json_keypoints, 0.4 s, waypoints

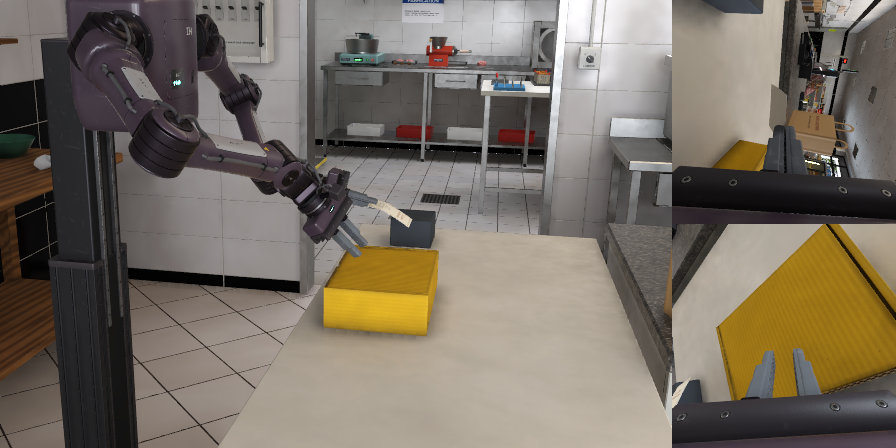R 524 -34 138, 61 29 -74, -27 -80 -54, 20. L 503 283 154, 98 -1 -22, 22 0 98, 0. Base. Camera 795 -1591 627, -19 94 -27, 98 20 1
{"right": {"points": [450.9, -67.9, 226.1, 529.9, -17.7, 148.6, 518.9, -49.6, 127.0]}, "left": {"points": [385.9, 283.9, 180.0, 505.2, 283.1, 163.6, 500.8, 283.1, 143.9]}, "base": [0.0, 0.0, 0.000]}

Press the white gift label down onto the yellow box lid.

{"right": {"points": [479.5, -89.8, 235.4, 548.0, -28.9, 155.5, 551.7, -65.9, 140.5]}, "left": {"points": [397.6, 138.2, 164.3, 517.7, 138.3, 155.9, 514.6, 138.4, 135.8]}}
